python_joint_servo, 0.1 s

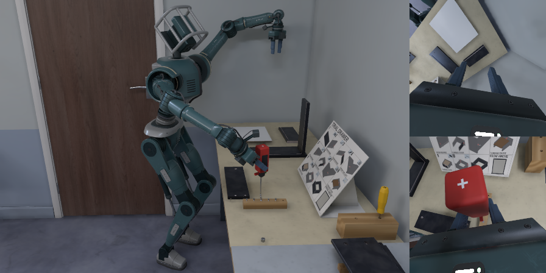R joints 94 60 -119 46 -21 57 98, 602 -488 193, 54 50 -68, 68 -74 -1, 42. L joints -29 145 23 53 -42 104 145, 475 441 505, -1 0 -100, 49 87 0, 50. Torso joints 399. Base. Camera 855 -1787 829, -33 87 -36, 94 35 -1
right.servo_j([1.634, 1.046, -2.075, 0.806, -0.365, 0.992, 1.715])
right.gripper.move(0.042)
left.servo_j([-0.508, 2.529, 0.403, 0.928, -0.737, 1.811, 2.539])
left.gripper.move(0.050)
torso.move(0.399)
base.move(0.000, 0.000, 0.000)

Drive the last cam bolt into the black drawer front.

right.servo_j([1.629, 1.043, -2.077, 0.803, -0.368, 0.984, 1.713])
right.gripper.move(0.032)
left.servo_j([-0.511, 2.531, 0.404, 0.925, -0.736, 1.812, 2.539])
